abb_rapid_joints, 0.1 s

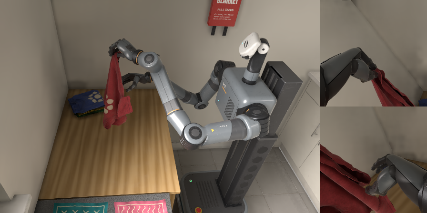R joints 9 13 -3 123 1 -60 90, 633 -244 319, 72 58 -38, 63 -78 0, 55, tips 17 11 124, 27 82 125, 6 83 124, -16 83 121. L joints 80 29 -48 91 28 -41 50, 668 -160 579, 59 -52 -62, -47 41 -78, 0, tips 15 -37 124, 24 -49 125, 6 -49 126, -13 -48 121. Torso joints 636. Base. Camera 650 900 1156, -15 -75 -65, -99 14 8
T_ROB_R: MoveAbsJ [9.1,13.2,-2.8,123.5,1.1,-59.8,89.7], vmax, fine, tool0;
T_ROB_R: g_MoveTo 55.3;
T_ROB_R: Set_thumb [16.5,10.8,123.6];
T_ROB_R: Set_index [26.8,82.5,124.7];
T_ROB_R: Set_middle [5.6,82.6,124.3];
T_ROB_R: Set_ring [-15.8,83.2,120.7];
T_ROB_L: MoveAbsJ [80.5,29.0,-47.9,90.8,27.6,-40.6,50.3], vmax, fine, tool0;
T_ROB_L: g_MoveTo 0.0;
T_ROB_L: Set_thumb [15.0,-36.9,123.9];
T_ROB_L: Set_index [23.6,-49.1,124.5];
T_ROB_L: Set_middle [5.6,-48.6,125.5];
T_ROB_L: Set_ring [-12.6,-47.8,120.7];
Set_torso [636.2];
Set_base [0.0,0.0,0.0];

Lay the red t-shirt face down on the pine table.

T_ROB_R: MoveAbsJ [11.1,13.5,-4.5,120.5,-0.8,-58.6,91.9], vmax, fine, tool0;
T_ROB_R: g_MoveTo 55.7;
T_ROB_R: Set_thumb [16.6,10.5,123.6];
T_ROB_R: Set_index [26.4,82.7,124.7];
T_ROB_R: Set_middle [5.6,82.8,124.3];
T_ROB_R: Set_ring [-15.4,82.8,120.7];
T_ROB_L: Set_thumb [21.2,-72.2,106.7];
T_ROB_L: Set_index [21.6,-28.7,114.2];
T_ROB_L: Set_middle [5.6,-37.5,119.3];
T_ROB_L: Set_ring [-12.4,-47.8,120.7];
